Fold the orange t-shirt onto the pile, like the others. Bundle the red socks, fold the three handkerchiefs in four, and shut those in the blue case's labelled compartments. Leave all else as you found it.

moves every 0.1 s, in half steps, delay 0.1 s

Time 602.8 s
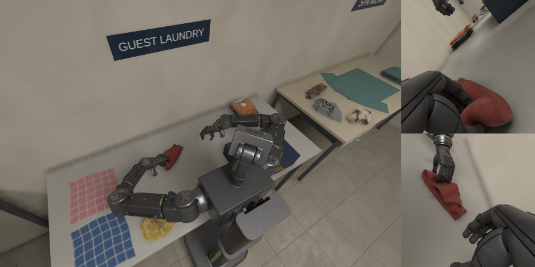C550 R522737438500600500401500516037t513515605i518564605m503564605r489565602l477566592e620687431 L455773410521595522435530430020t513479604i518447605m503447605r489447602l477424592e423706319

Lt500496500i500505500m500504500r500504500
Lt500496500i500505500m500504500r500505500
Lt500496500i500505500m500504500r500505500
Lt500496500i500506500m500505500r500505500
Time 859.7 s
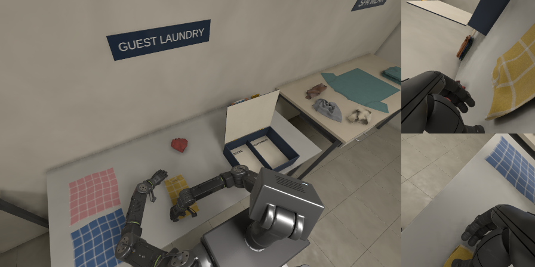C550 R486767321523597508413524457027t513519604i518559605m504559605r490559602l477560591e564712358 L453767379506588547432537437027t513480605i518441605m503441605r490440602l477439591e443711277

R519452511500528507500 L479462485483506509500e466452503
R526448520501534510500 L478456478480508511500
R529446526501536510500 L476452470478508510500
R532450532502538508500e542482531 L477454459478508510500
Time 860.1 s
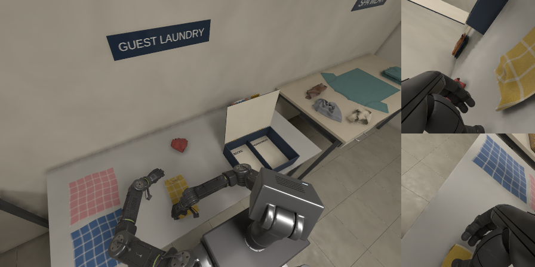C550 R488760323520598505407521469027t513519604i518559605m504559605r490559602l477561591e568711360 L449762377503592539429529436027t512480605i518441605m503441605r490440602l477439591e439704277

R535456539501538505500e538468538 L480456451480508507500
R539462541500538504500e539460541 L481460445481508505500
R541468545501538503500e540460539 L482464439482510503500
R543472546501540503500e539460536 L482464436483510502500
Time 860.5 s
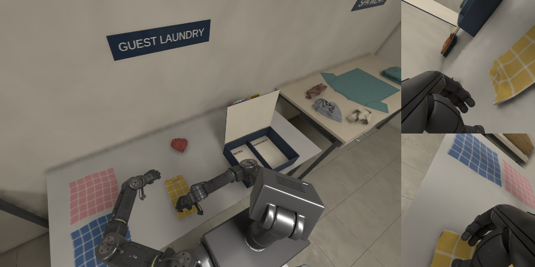C550 R494752330516599501401516495027t513519604i518559605m504559605r490559602l477561591e578706368 L444754368499596526424517437027t512480605i518441605m503441605r490440602l477439591e431694271

R543474546501540503500e540460535 L484464433483510502500
R543474546501538503500e539458532 L484464433483510502500
R543474546501538503500e539456529 L485466434483510502500
R543474546501538503500e538454527 L484466435483510502500
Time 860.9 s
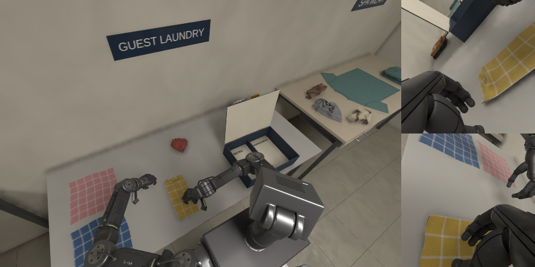C550 R501748337514599499402514516027t513519604i518559605m504559605r490559602l477561591e583700372 L441748357499598518421510440027t512480605i518441605m503441605r490440602l477439591e428690266

R543474546501540503500e537454524 L483466434483510502500
R543476546501540503500e535454523 L484466433483510502500
R541476545501538503500e533456519 L486466436483510502500
R540478542501538503500e529456517 L486468441483510502500
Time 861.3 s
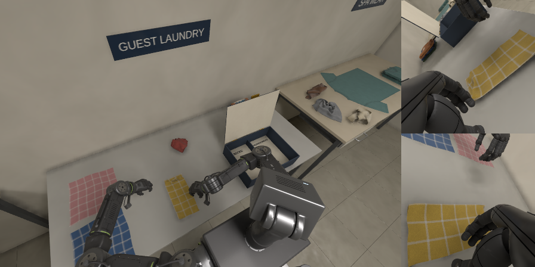C550 R509743346511599496410512542027t513519604i518559605m504559605r490559602l477561591e592691377 L437742344498600507417502444027t512480605i518441605m503441605r490440602l477439591e425683257

R536478537502532501500e523454516 L489470447486508501500
R530482531502524501500e518456513 L489476455490506501500
R518488520500514500500e511468509 L494484471493504500500
hold
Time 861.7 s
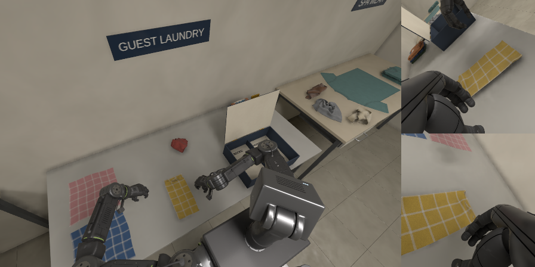C550 R514739352508599494419510558027t513519604i518559605m504559605r490559602l477561591e596683380 L435737335497600499415497448027t512480605i518441605m503441605r490440602l477439591e425679253

hold
L503498499
hold
R501500498502500501500t500497500i500503500m500503500r500504500l500504500
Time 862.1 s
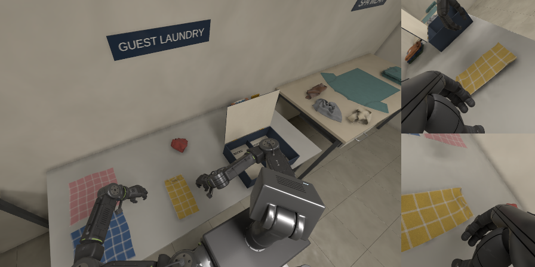C550 R515739353509599494420511559027t513519604i518559605m504559605r490559602l477561591e596683380 L434737334497600498414497449027t512480605i518441605m503441605r490440602l477439591e425679253

R492506498502504501500t500492500i500509500m500508500r500509500l500509500e483496502
R481516501503510502500t500486500i500514500m500514500r500514500l500514500e464492502
R464528502503518502500t500487500i500513500m500513500r500513500l501511500e441488503
R451540501504524505500e420488498
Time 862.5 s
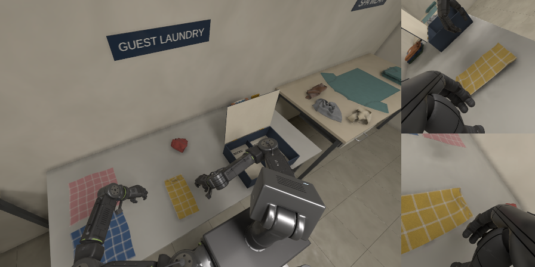C550 R513740353508600494421510561041t513513604i518566606m503566605r490567602l476569592e593682380 L434737334497600498414496449027t512480605i518441605m503441605r490440602l477439591e425679253

R442544504506528506500l501501500e407488492
R441546503506528506500l500501500e404490486
R441546503506528506500e404488482
R443546502506528506500e406490475
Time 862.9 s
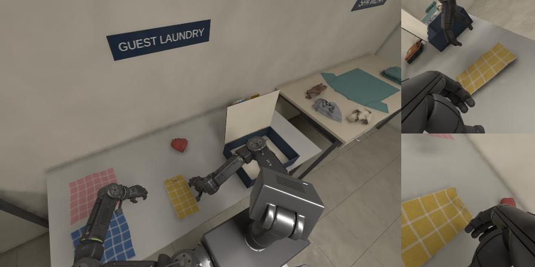C550 R504748354505600496431506573058t513504604i518574605m503575605r490575602l477575592e578680379 L434737334497600498414497449027t512480605i518441605m503441605r490440602l477439591e425679253

R442546504506528506500e410500468
R442544504506528506500e423518465
R445544503506526506500e434532462
R451544501507524504500
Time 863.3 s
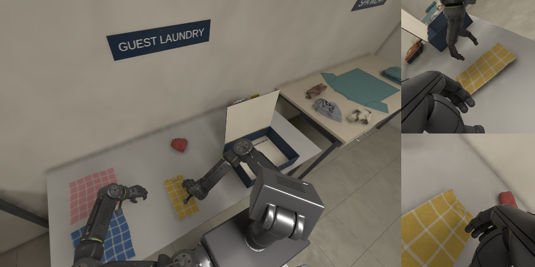C550 R491758355501600499447502584058t513504604i518574605m503575605r490575602l477576591e560682373 L434737334497600498414497449027t512480605i518441605m503441605r490440602l477439591e425679253

R465542501
R478540499
R489538498
R491538499
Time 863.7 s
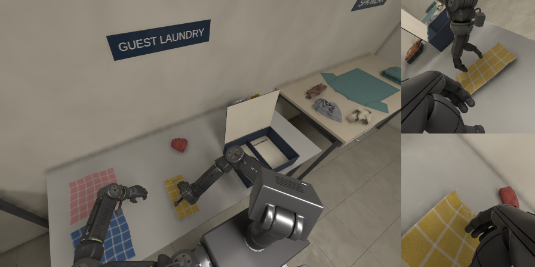C550 R485765355500600501454499589058t513504604i518574605m503575605r490575602l477576591e554688368 L434737334497600498414497449027t512480605i518441605m503441605r490440602l477439591e425680253

R494534499499500502500
R496528500
R500522500
R501518498
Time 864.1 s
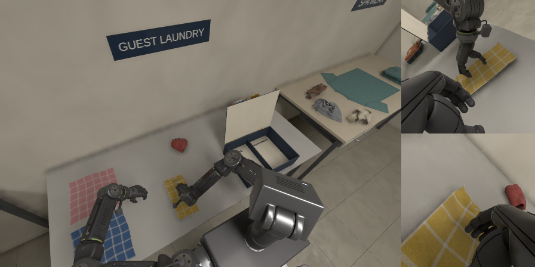C550 R483771355500600501454499589058t513504604i518574605m503575605r490575602l477576591e553692366 L434737334497600498414497449027t512480605i518441605m503441605r490440602l477439591e425680253

R503514499
R503510499
R503506499
hold
